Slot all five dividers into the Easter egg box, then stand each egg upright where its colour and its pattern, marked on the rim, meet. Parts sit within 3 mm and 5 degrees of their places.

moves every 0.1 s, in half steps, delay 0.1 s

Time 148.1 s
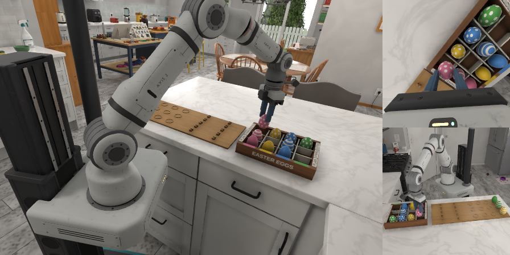C529 R582598450500600500521500402036e508506404

hold
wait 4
R496516501
R491536502
R493546501
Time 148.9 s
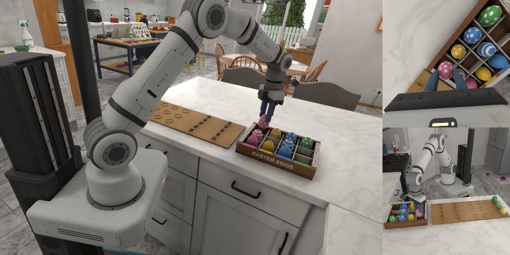C529 R582600451500600500521500402036e508507404

R497544500
R499534498
R500524500
R500510500
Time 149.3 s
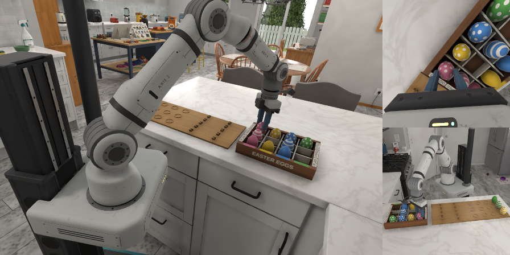C529 R581608451500600500521500402036e510509406

R500504500500500500514
hold
hold
hold
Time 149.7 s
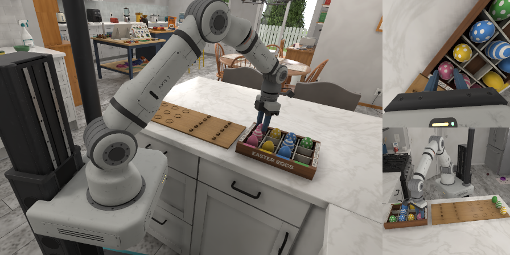C529 R581609451500600500521500402049e510509406

hold
R500500500
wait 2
R500480500
R497460503
R479454512
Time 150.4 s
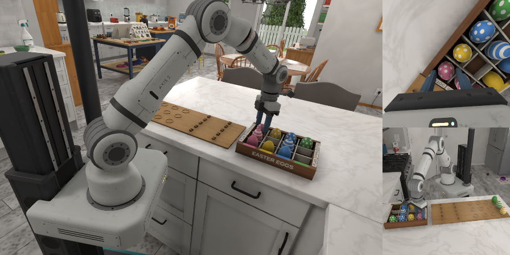C529 R581605451500600500521500402050e509508405

R456466526
R432482543
R415492558
R403498562
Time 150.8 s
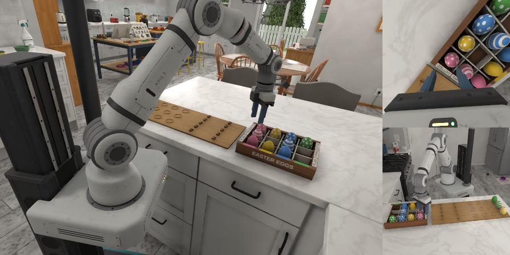C529 R571601457500600500521500402050e501503407

R402498563
R402498563
R400500565
R400500565
